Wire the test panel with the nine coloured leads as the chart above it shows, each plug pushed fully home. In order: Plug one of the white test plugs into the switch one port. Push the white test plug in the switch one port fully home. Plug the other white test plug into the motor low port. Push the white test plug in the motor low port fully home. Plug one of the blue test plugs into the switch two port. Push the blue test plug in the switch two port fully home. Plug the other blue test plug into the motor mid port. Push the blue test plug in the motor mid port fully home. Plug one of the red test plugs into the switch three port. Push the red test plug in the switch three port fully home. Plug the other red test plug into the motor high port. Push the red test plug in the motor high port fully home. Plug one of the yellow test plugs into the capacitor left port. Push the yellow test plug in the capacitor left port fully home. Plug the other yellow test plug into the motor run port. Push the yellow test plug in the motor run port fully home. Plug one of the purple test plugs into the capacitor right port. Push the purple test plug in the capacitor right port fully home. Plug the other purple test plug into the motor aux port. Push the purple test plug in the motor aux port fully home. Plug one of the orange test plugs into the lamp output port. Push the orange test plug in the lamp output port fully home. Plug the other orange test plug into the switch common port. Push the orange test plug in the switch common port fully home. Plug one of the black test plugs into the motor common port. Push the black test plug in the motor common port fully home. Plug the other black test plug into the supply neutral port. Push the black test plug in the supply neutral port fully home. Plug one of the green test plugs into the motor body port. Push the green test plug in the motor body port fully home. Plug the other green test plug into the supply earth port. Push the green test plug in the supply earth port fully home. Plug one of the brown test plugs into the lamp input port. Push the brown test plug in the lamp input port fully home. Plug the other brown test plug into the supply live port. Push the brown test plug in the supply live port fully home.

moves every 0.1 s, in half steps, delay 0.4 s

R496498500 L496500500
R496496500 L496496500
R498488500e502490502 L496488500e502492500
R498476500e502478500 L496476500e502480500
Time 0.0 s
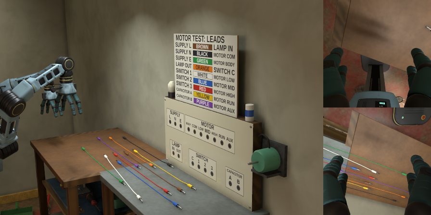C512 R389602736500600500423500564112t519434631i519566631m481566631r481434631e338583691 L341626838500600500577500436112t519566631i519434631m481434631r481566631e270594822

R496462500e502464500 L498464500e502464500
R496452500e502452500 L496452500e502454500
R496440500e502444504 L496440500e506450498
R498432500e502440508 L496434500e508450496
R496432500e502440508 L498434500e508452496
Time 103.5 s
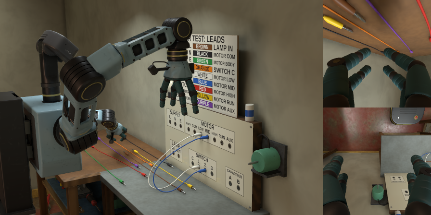C512 R511563550500600500454500589112t519434631i519566631m481566631r481434631e449536515 L442650788517564575402500522021t519519631i519481631m481481631r481519631e360603729

L552496392497592500500
L544498393497594500500
L536496397498592499500
L530494402500590497500
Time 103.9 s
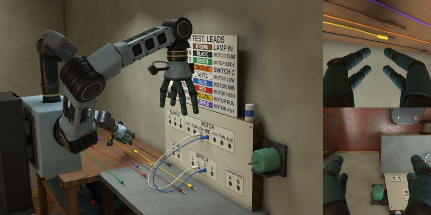C512 R511563550500600500454500589112t519434631i519566631m481566631r481434631e449536515 L457650770551564557426499567021t519519631i519481631m481481631r481519631e356594730

L526494404500588497500
L523492404500588497500
L521492400498592496500
L519490396496594495500
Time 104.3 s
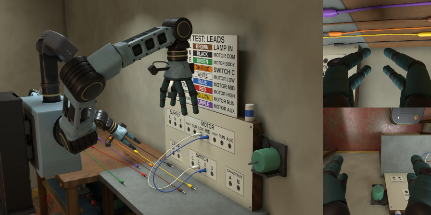C512 R511563550500600500454500589112t519434631i519566631m481566631r481434631e449536515 L465651752571566523469499595021t519519631i519481631m481481631r481519631e354587730

L514492395496594495500e537588498
L510492397496594495500
L505498401498590496500
L505504408498582499500
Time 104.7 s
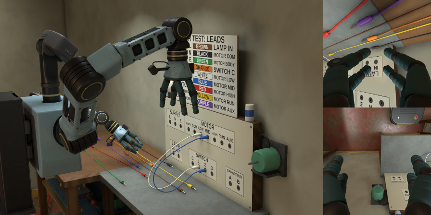C512 R511563550500600500454500589112t519434631i519566631m481566631r481434631e449536515 L468651735574566487518499598021t519519631i519481631m481481631r481519631e355591730

L504518425498564499500
L506530442500544500500
L506536462500524500500
L503532477
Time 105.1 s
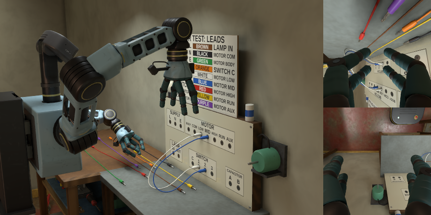C512 R511563550500600500454500589112t519434631i519566631m481566631r481434631e449536515 L470650718558565451564500577021t519519631i519481631m481481631r481519631e362605729

L501520488
hold
hold
hold
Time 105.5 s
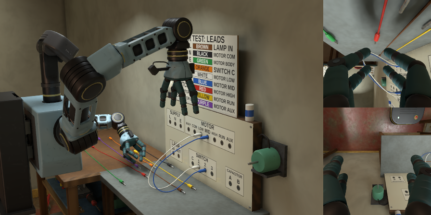C512 R511563550500600500454500589112t519434631i519566631m481566631r481434631e449536515 L471655709545564438581500558021t519519631i519481631m481481631r481519631e371615727

hold
L503506492
L511516483500502500500
L522528471
L528538463
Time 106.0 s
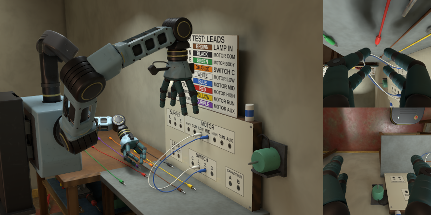C512 R511563550500600500454500589112t519434631i519566631m481566631r481434631e449536515 L471657708544564438582500558021t519519631i519481631m481481631r481519631e372616727

L527542465500502500500
L518540473t500497500i500503500m500503500r500496500
L509530484i500505499m500506499r500495499
L503522492i500503500m500503500r500497500
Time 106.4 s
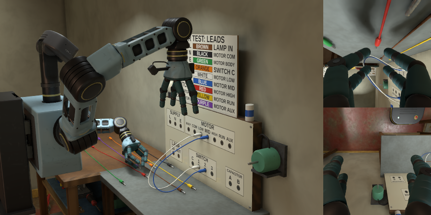C512 R511563550500600500454500589112t519434631i519566631m481566631r481434631e449536515 L473660705544564437582500557021t519519631i519481631m481481631r481519631e374618726

Lt500498500i500504499m500505499r500495499
Lt500501500i500499500m500500501r500501500
Lt500500501i500499500m500499500r500501500
L498504499500500500500t500496501i500503501m500504501r500496501
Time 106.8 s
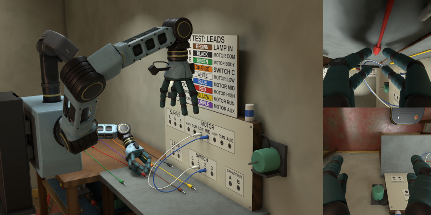C512 R511563550500600500454500589112t519434631i519566631m481566631r481434631e449536515 L477666701543564437583501556016t519516631i519484631m481484631r481516631e378622724

Lm500505500r500496501
Lt500495500m500505500r500496500
L497504498t500494500i500505500m500506500r500494500
Lt500499500i500501500m500506500r500494500
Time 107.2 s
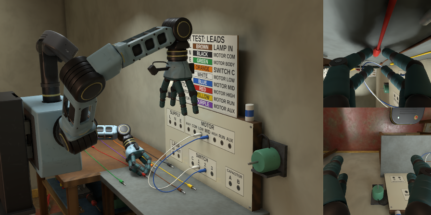C512 R511563550500600500454500589112t519434631i519566631m481566631r481434631e449536515 L477667701543564437582500557014t518515631i519485630m481485631r481515631e378623723

Lt500499499
Lt501495498i500504499m500503499r500498499
Lt501491497i500509497m500507496r500493496
Lt500488495i500515494m500513493r500488493
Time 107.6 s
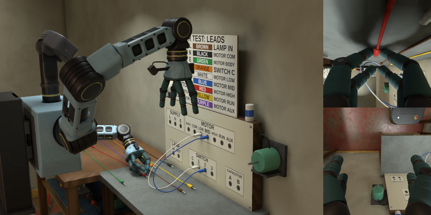C512 R511563550500600500454500589112t519434631i519566631m481566631r481434631e449536515 L477667701543564437583500556009t518512632i519487632m481492631r481509631e378623724

Lt500488495i500517493m500513493r500486493
hold
L498498499i500516493
L498490499
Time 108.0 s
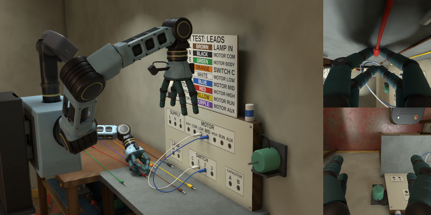C512 R511563550500600500454500589112t519434631i519566631m481566631r481434631e449536515 L477667701543564437583500556008t518511631i519487631m481495631r481507631e378623724

L498478499
L498466499t500491497i500515494m500510495r500490495e497482510
L498460499t500494498i500510496m500506497r500494497
L498458499t500495499i500509497m500504498r500496498
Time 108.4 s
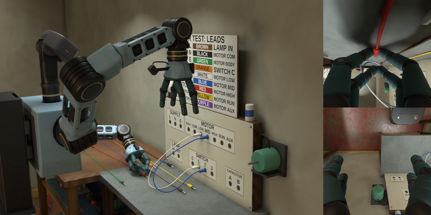C512 R511563550500600500454500589112t519434631i519566631m481566631r481434631e449536515 L477667701543564437583500556007t518510631i519487631m481495631r481506630e378623724

L499464502t500495498r500495498
L499472502
hold
L498492499
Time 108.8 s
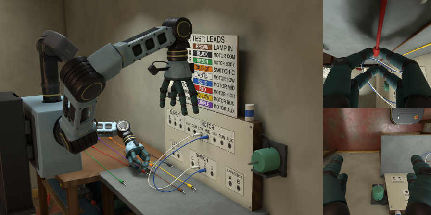C512 R511563550500600500454500589112t519434631i519566631m481566631r481434631e449536515 L477662701543564437582500557007t518510631i519487631m481495631r481507630e377621725

hold
hold
hold
L500486490500494500500
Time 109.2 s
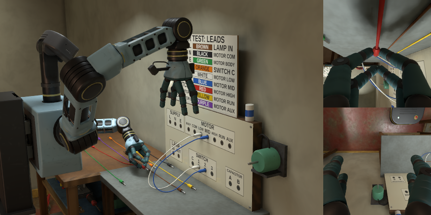C512 R511563550500600500454500589112t519434631i519566631m481566631r481434631e449536515 L477657701543564437582500557007t518510631i519487631m481494631r481507631e377619726

L503470477500486500500
L508440456500474500500
L516416437500462500500
L523396420500452500500
L531386410500446500500
